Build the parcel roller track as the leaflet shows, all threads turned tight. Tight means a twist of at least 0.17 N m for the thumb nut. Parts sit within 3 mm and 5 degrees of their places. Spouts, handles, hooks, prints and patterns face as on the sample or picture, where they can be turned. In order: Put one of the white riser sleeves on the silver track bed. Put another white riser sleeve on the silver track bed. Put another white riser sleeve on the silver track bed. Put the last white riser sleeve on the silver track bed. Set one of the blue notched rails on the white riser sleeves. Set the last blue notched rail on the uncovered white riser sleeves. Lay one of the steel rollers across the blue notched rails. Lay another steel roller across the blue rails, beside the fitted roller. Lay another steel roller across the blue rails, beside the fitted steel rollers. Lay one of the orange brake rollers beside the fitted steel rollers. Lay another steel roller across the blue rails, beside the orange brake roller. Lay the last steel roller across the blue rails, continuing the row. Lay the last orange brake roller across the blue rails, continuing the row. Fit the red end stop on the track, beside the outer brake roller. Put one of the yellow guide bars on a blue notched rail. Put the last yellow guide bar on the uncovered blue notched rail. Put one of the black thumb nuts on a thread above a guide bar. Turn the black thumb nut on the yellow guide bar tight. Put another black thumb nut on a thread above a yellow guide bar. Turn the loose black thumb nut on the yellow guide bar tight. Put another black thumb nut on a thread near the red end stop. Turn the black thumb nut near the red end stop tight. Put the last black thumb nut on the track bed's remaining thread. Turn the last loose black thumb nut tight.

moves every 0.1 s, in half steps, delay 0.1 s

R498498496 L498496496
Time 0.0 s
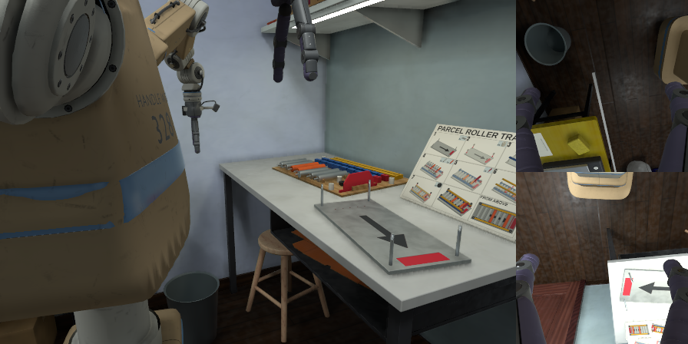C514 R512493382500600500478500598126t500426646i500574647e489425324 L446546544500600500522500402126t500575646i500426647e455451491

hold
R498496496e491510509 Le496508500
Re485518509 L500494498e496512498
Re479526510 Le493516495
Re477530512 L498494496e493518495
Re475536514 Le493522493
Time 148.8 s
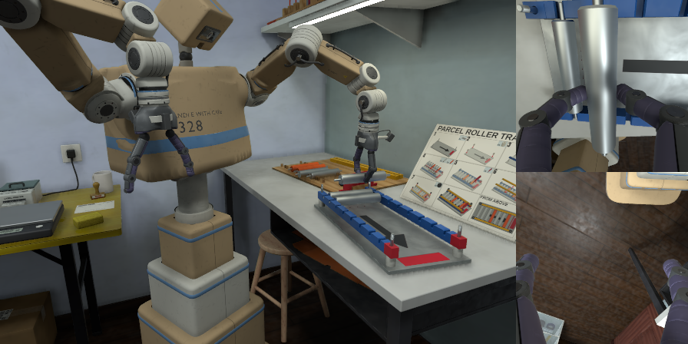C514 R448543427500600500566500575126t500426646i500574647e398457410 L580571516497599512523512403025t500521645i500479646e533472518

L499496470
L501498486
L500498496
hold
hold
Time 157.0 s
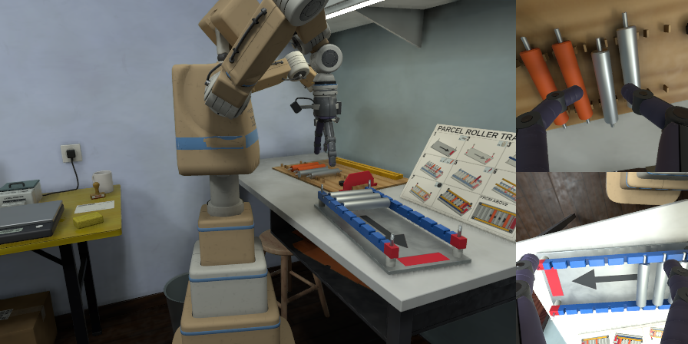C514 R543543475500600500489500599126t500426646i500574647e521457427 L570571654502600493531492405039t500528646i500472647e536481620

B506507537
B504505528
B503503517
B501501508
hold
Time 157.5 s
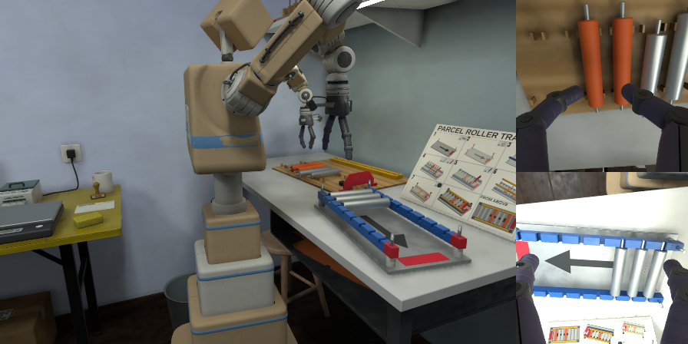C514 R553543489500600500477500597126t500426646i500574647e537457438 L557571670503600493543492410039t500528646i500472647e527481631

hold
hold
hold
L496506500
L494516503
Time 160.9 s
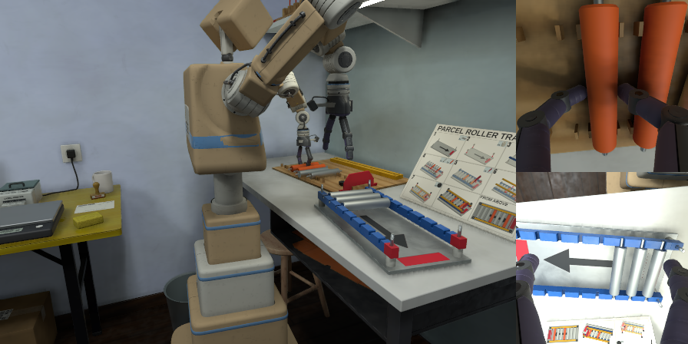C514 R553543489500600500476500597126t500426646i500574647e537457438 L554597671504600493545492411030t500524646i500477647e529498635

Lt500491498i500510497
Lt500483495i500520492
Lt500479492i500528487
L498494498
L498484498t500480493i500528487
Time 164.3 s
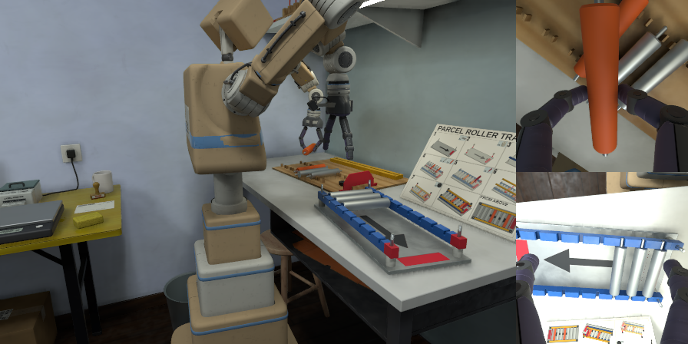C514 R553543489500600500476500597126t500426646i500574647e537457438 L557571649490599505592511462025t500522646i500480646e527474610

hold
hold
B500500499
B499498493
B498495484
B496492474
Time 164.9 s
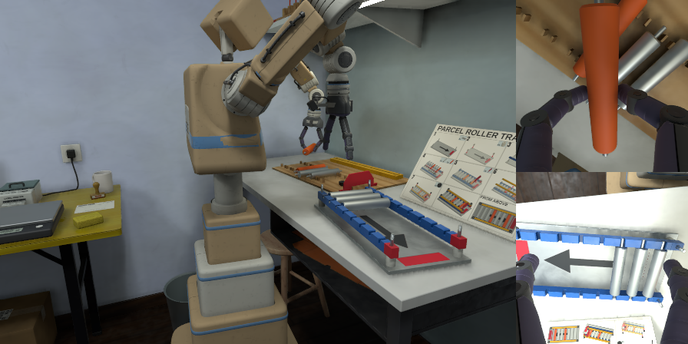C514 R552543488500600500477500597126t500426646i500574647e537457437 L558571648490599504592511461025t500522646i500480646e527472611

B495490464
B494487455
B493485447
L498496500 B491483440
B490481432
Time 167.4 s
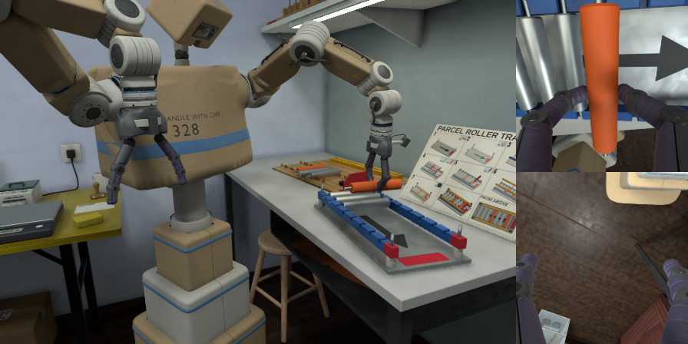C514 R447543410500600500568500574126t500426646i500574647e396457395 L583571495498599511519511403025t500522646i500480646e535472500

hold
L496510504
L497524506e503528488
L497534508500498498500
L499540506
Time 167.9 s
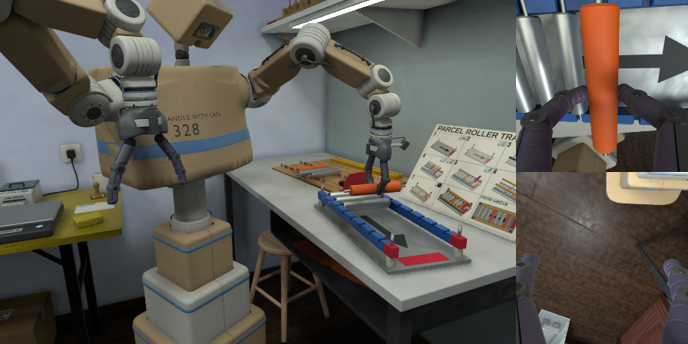C514 R447543410500600500568500574126t500426646i500574647e396457395 L583574496498599511519511403025t500522646i500480646e535475499

L499542506
L498540504
L498534502
L500526502
L500520502e508530495
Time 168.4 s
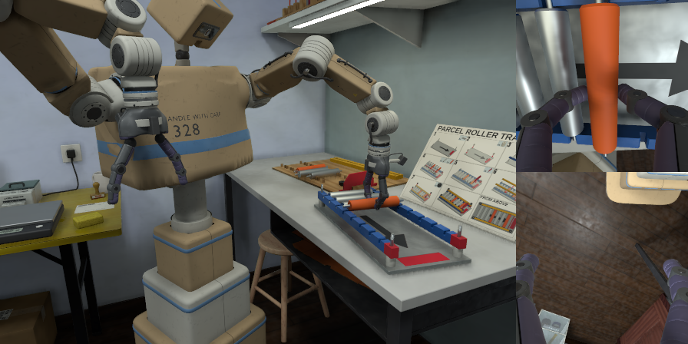C514 R447543410500600500568500574126t500426646i500574647e396457395 L583585496499599511520511403025t500522646i500480646e537482497

L498516502t500485495i500522492
L498510502t500495499i500508498
L498504502t500501500i500499500
Lt500503500i500497500
Lt500504500i500496500
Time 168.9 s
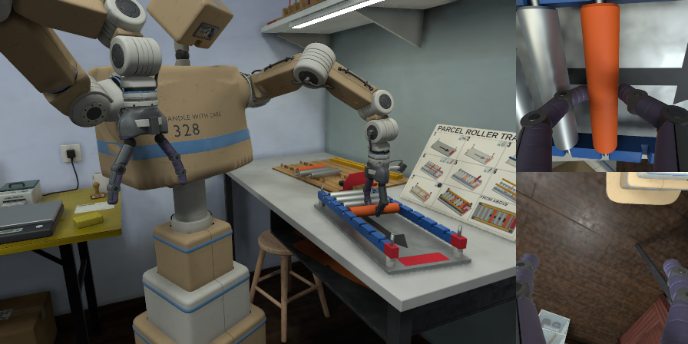C514 R447543410500600500568500574126t500426646i500574647e396457395 L583590496499599511520511403027t500523646i500480647e537487496

hold
Li500496500
Lt500499499i500496500
Li500495500
hold
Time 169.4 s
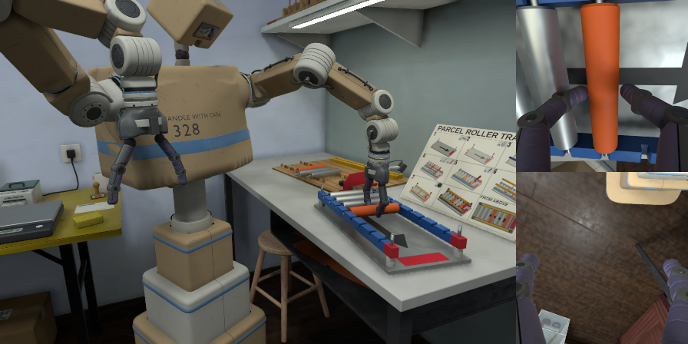C514 R447543410500600500568500574126t500426646i500574647e396457395 L583589496499599511520511403032t500527646i500478646e537487496

Li500495501
Li500495501
L498494504
L498484504i500495501
L499466508
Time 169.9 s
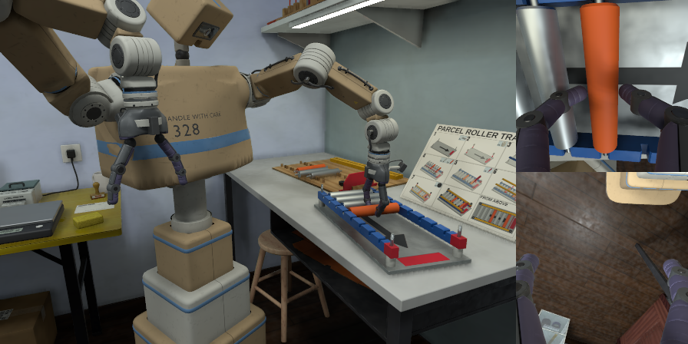C514 R447543410500600500568500574126t500426646i500574647e396457395 L583589496499599511520511403033t500526645i500476646e537486496

L499446512
L496436524t500502501
L496434543502498502500
L494448565502496502500
L494466587502494502500t500501500
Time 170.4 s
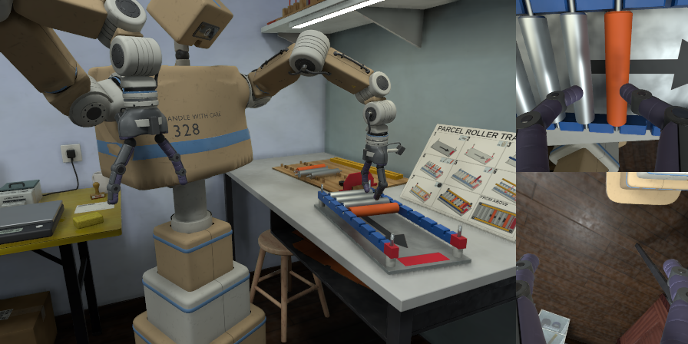C514 R447543410500600500568500574126t500426646i500574647e396457395 L582576501499599511521511403038t500527646i500472647e534477497

L493482599504494502500
L493492605504494502500
L494498607504494502500
L492500607504496502500e533498527
L491498605504496502500
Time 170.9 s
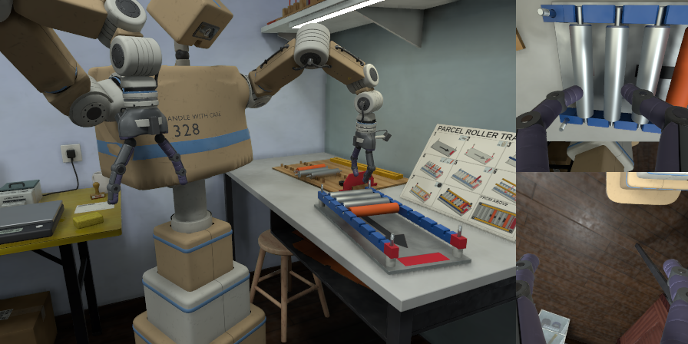C514 R447543410500600500568500574126t500426646i500574647e396457395 L580571527498599513526513404039t500528646i500472647e537474501

L492498607504494502500
L491498605504494502500
L492498607504494502500
L492498607504494502500
L491498605504494502500
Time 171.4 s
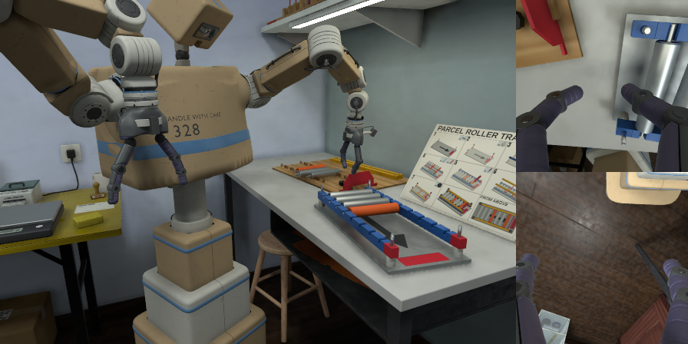C514 R447543410500600500568500574126t500426646i500574647e396457395 L578571556495599516531516406039t500528646i500472647e548474511

L491498605504494500500
L491498605504494500500e540504567
L491498605504494502500
L492498607504494502500
L491498605504494502500
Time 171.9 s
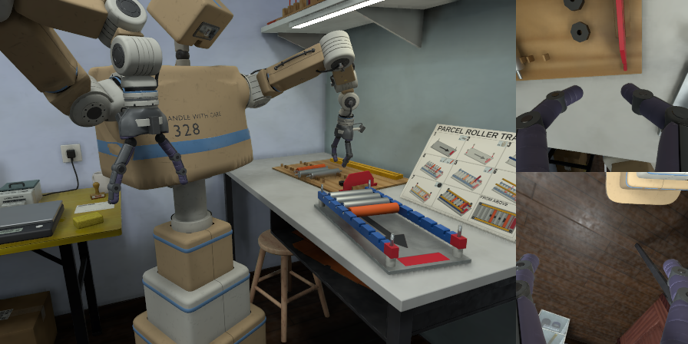C514 R447543410500600500568500574126t500426646i500574647e396457395 L576572584493598518536519409039t500528646i500472647e559476529

L489496605
L489496603504496500500
L491498605504494500500
L491500605504494502500
L491504601504494502500
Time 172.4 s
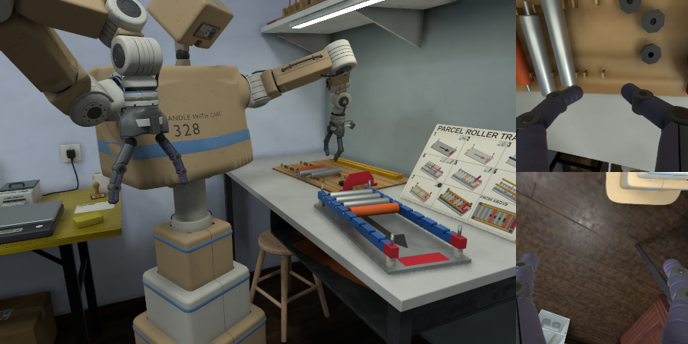C514 R448543410500600500568500574126t500426646i500574647e397457395 L574572612491598520540522411039t500528646i500472647e566479551

L492514589504496500500
L492526569504496500500
L494530545
L498526520
L499518506
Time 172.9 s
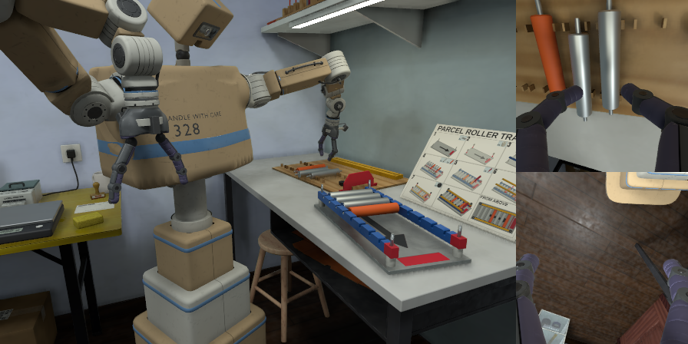C514 R448543411500600500568500574126t500426646i500574647e397457395 L573578634488597522543525413039t500528646i500472647e566486570

L498508500500500498500
L496502500
hold
hold
hold
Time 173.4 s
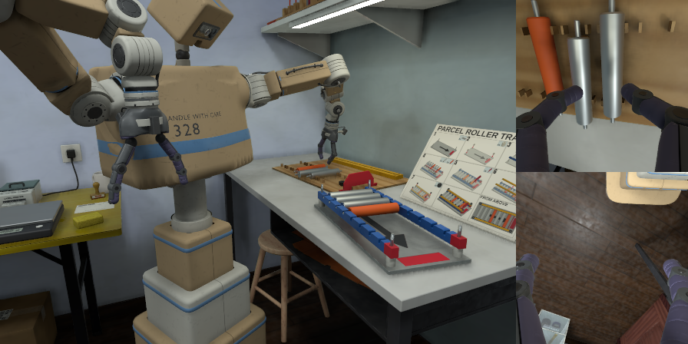C514 R448543410500600500568500574126t500426646i500574647e397457395 L573581635489597522543524413039t500528646i500472647e566488572

hold
hold
L498496496
hold
L496496496
L496496498
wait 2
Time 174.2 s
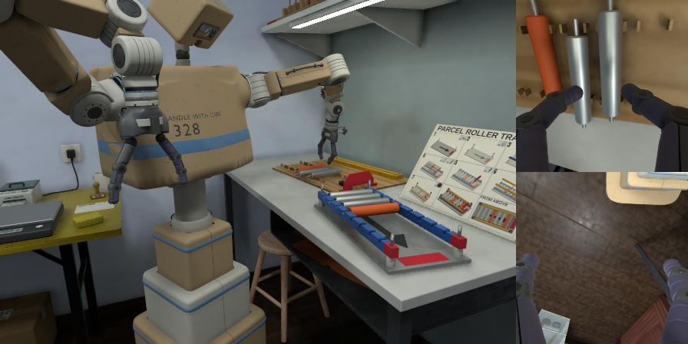C514 R448543410500600500568500574126t500426646i500574647e397457395 L573581634489597522543524413039t500528646i500472647e566488571

L498504500
L498512502
L498528502e501512508
L496542502e501520512
L496544500
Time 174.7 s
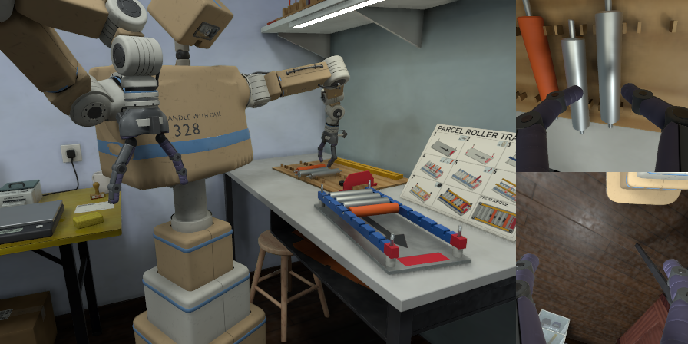C514 R448543410500600500568500574126t500426646i500574647e397457395 L573586634489597522543524413039t500528646i500472647e566490572

L498540500
L498532498
L498522500t500498500i500503500
L498514500t500495500i500505500
L496508500i500505500
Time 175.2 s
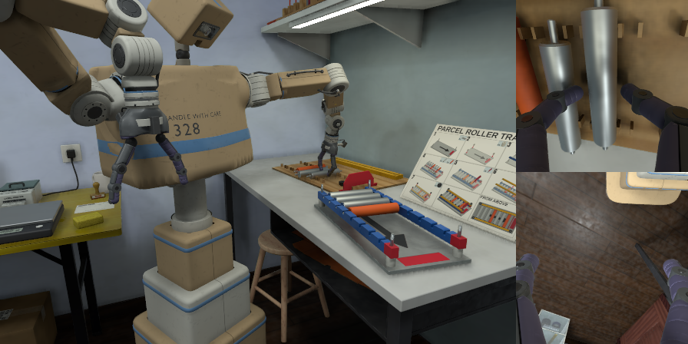C514 R448543410500600500568500574126t500426646i500574647e397457394 L573595634489597522543525413037t500527646i500473647e566496575

L498502500t500495500i500505500
Lt500495500i500505500
Lt500498500i500501500
Lt500495498i500509497
Lt500488495i500520492
Lt500481492i500530487
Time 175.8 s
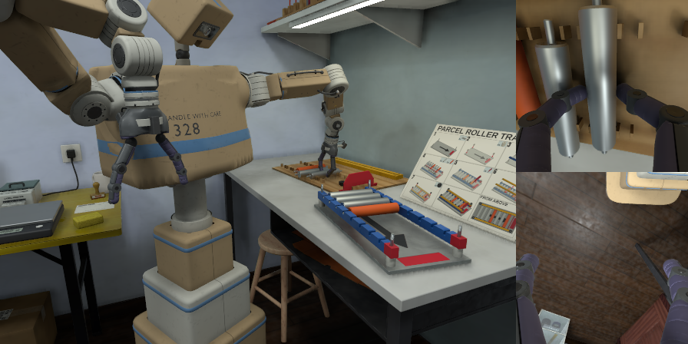C514 R448543410500600500568500574126t500426646i500574647e397457395 L573596634489597522543524413027t500522646i500478647e566497575

hold
L496488498t500481493
L498474498
L498454498
L496434498
L499418490
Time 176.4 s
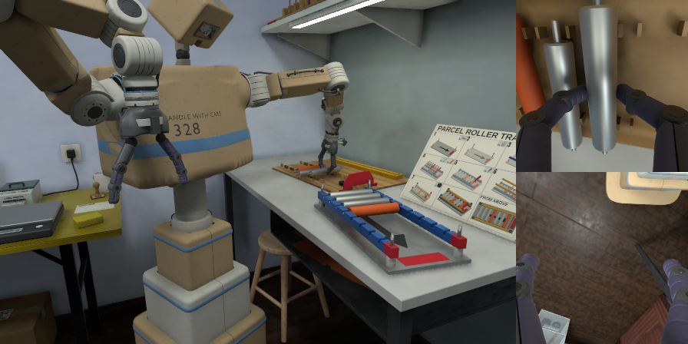C514 R448543410500600500568500574126t500426646i500574647e397457394 L573592634489597522543524413025t500521646i500479646e567494574

L500412478
L500420456500502500500
L502440434498504500500e496454434
L504462413498504500500e495464422
L505482401498504500500e493476416
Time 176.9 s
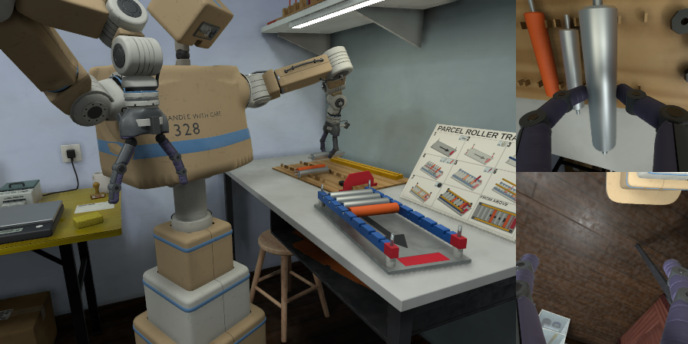C514 R448543410500600500568500574126t500426646i500574647e397457395 L574572625490597522542524412025t500521646i500479646e566481561

L506492393496506500500e490486411
L506496393496506500500e486490413
L505496395496504500500e481490417
L507496395496504498500e475488420
L507496395496504498500e469490422
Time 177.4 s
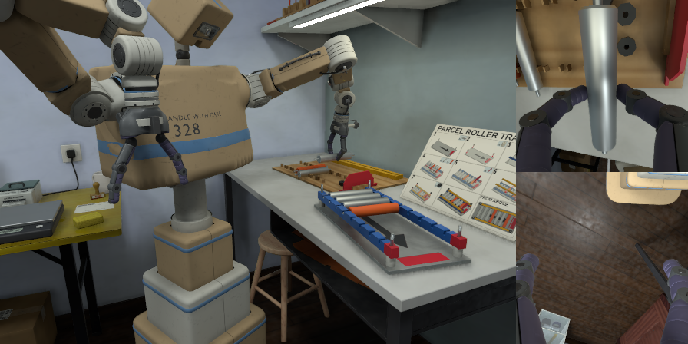C514 R448543410500600500568500574126t500426646i500574647e397457395 L576570597492598520538522410025t500521646i500479646e563477537

L506496393496506500500e465492425
L506496393496506500500e462490431
L506496393496504498500e458490435
L506496393496504498500e457492442
L507496395498506498500e457494448
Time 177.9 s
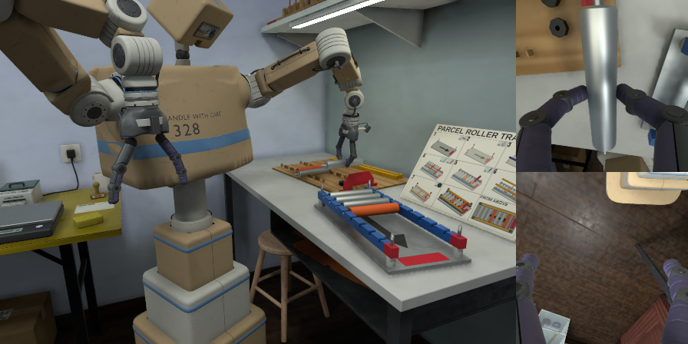C514 R448543410500600500568500574126t500426646i500574647e397457395 L579570568493598518534519408025t500521646i500479646e553474518

L507496395498506498500
L507496395496504498500
L508496393496506500500
L509496395496506500500
L509496397496504498500
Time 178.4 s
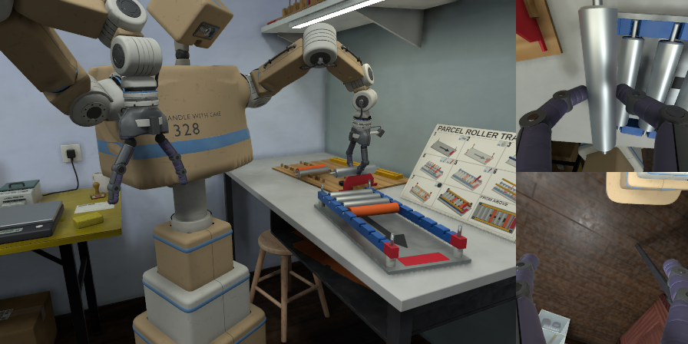C514 R447543410500600500568500574126t500426646i500574647e397457395 L581570538495599516529517406025t500521646i500479646e541473505

L507496395494504499500
L507496395494506499500
L509498395496506498500
L509498395496506498500
L507496397496506498500
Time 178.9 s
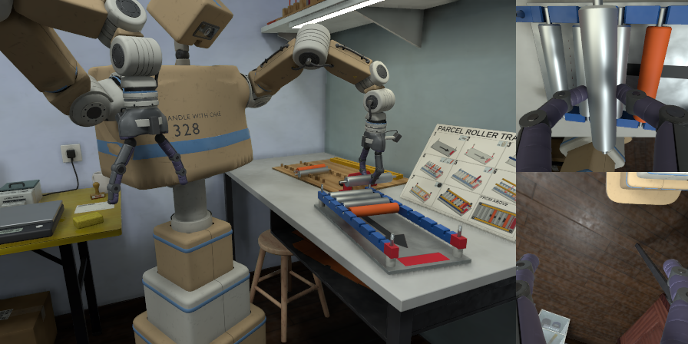C514 R447543410500600500568500574126t500426646i500574647e397457395 L584570509497599514525514404025t500521646i500479646e536474499

L506496409496504498500
L507496421496504500500
L505496443496502500500e520526504
L503496466e512526499
L501498484498502498500
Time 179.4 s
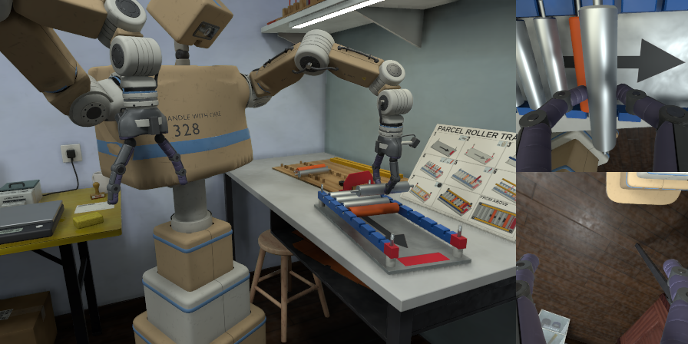C514 R447543410500600500568500574126t500426646i500574647e396457395 L586570486497599512521512403025t500521646i500479646e538479499

L499498494
L498498500
hold
hold
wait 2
L499498506
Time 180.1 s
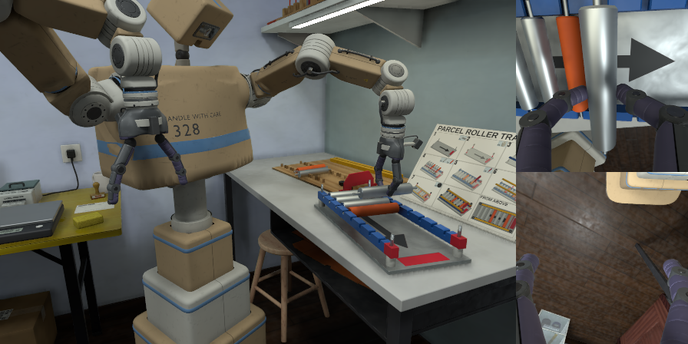C514 R447543410500600500568500574126t500426646i500574647e396457395 L586570483498599511520511403025t500521646i500479646e538481498

hold
hold
L498508504
L498520504e510528497
L496536504e512540495
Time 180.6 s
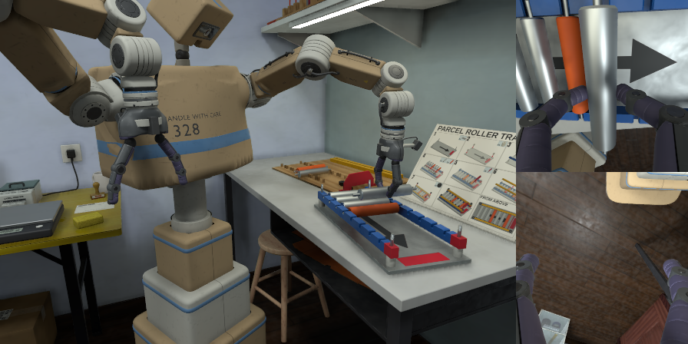C514 R447543410500600500568500574126t500426646i500574647e396457395 L586572484498599511520511403025t500521646i500479646e538481498

L494550503
L496550502
L498544504
L498532504
L498522502
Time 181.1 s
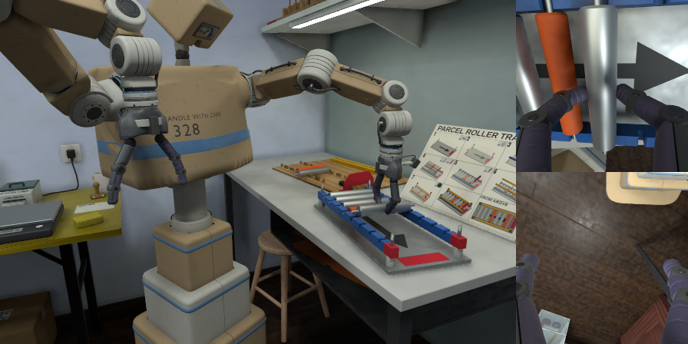C514 R447543410500600500568500574126t500426646i500574647e396457395 L586584484498599511520511403025t500521646i500479646e539490496

L498514502
L498512502t500485494i500521492
L498510504t500495498i500507498
L498506504t500501500i500499500
Lt500503500i500497500
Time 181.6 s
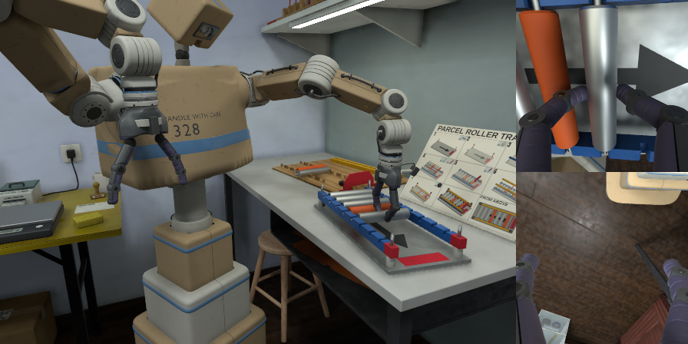C514 R447543410500600500568500574126t500426646i500574647e396457395 L586589484498599511520511403026t500522646i500479646e540494496

Lt500504500i500496500
hold
L498498502
Li500498500
hold
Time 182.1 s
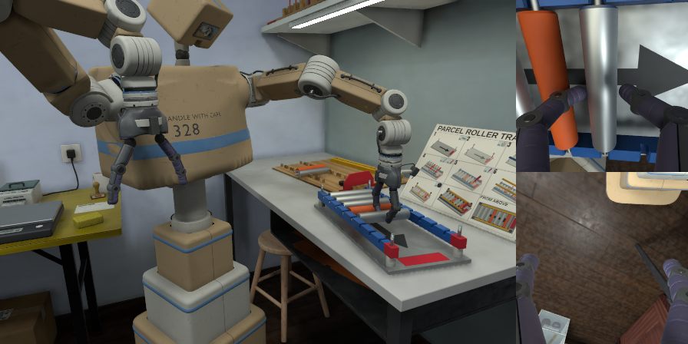C514 R447543410500600500568500574126t500426646i500574647e396457395 L586589484498599511520511403034t500526646i500476646e540494496

Li500498500
L498496504
L498486504i500498500
L498470504500502502500
L501452508500506502500
L501444512500510500500
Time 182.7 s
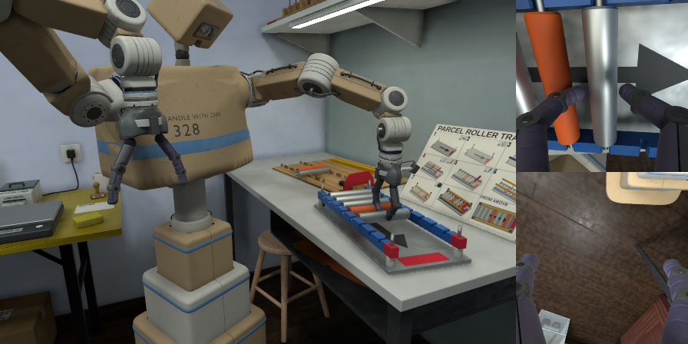C514 R447543410500600500568500574126t500426646i500574647e396457395 L586586484498599511520511403036t500526646i500474646e540492496

L499460510500508500500e499472506
L499482506t500501500e505480510
L499492508500504500500t500502500i500499500e507486509
L502478520500516500500
L505464532502528500500
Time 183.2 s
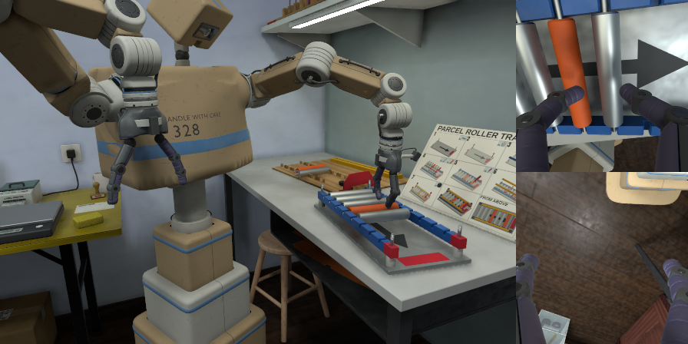C514 R447543410500600500568500574126t500426646i500574647e396457395 L586578485498599511514511402037t500527646i500474646e539485497

L505466538504534500500
L505478538504536500500
L507486537504536500500
L507492537502536500500
L507496537502536500500e498500498
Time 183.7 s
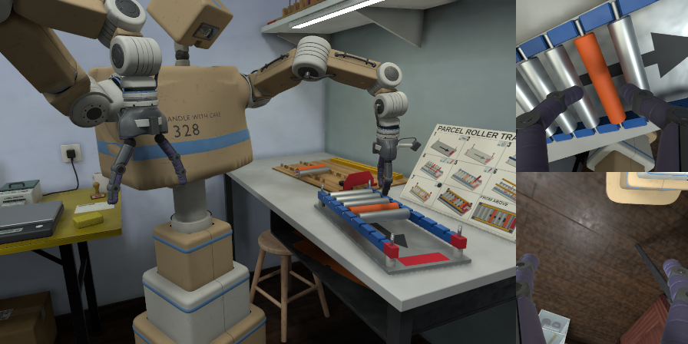C514 R447543410500600500568500574126t500426646i500574647e396457395 L588572494503599513484514402039t500528646i500473646e535482496

L505496538504534500500e498494500
L505496534504530500500e498490502
L504498526502522500500e500490504
L501498516500512500500
hold
